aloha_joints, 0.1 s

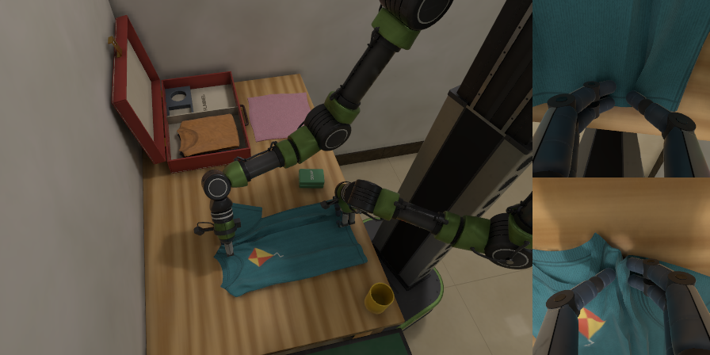R joints 5 20 64 40 -79 93, 597 -196 17, 0 0 -100, -25 -97 0, 13, tips 0 -16 144, 12 15 146, -12 15 145. L joints -56 -11 101 32 -65 124, 238 -104 17, 0 0 -100, -25 -97 0, 12, tips 0 15 144, 12 -15 146, -12 -15 146. Torso joints 673. Base. Camera 756 299 1050, -30 -51 -80, -87 50 1
[-0.973, -0.189, 1.757, 0.563, -1.126, 2.161, 0.10, 0.000, 0.015, 0.144, 0.012, -0.015, 0.146, -0.012, -0.015, 0.146, 0.087, 0.351, 1.110, 0.699, -1.381, 1.625, 0.11, 0.000, -0.016, 0.144, 0.012, 0.015, 0.146, -0.012, 0.015, 0.145, 0.673, 0.000, 0.000, 0.000]

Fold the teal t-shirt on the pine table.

[-0.967, -0.192, 1.754, 0.566, -1.127, 2.154, 0.13, 0.000, 0.017, 0.146, 0.012, -0.015, 0.147, -0.012, -0.015, 0.147, 0.082, 0.354, 1.102, 0.700, -1.374, 1.627, 0.03, 0.000, -0.008, 0.141, 0.012, 0.009, 0.144, -0.012, 0.009, 0.143, 0.673, 0.000, 0.000, 0.000]
